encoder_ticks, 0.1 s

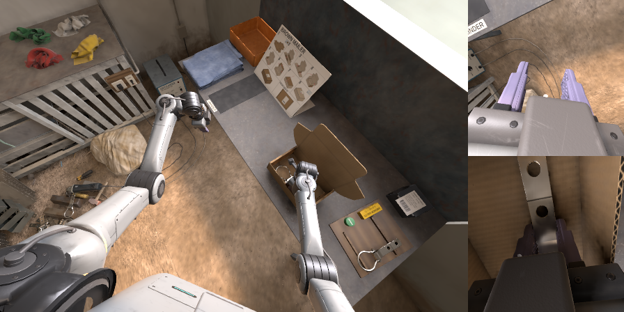R joints 17 -1 -12 58 12 -81 128, 490 -208 823, -8 -10 -99, -79 61 0, 29. L joints 28 10 9 68 -68 -80 -16, 590 299 987, 20 -4 -98, -93 -32 -18, 48. Torso joints 623. Base. Camera 213 19 1730, 34 12 -93, 34 -94 0
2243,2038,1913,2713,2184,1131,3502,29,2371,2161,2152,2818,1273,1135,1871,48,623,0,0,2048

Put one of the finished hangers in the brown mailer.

2246,2036,1917,2701,2182,1141,3500,44,2372,2160,2153,2818,1273,1134,1871,48,623,0,0,2048
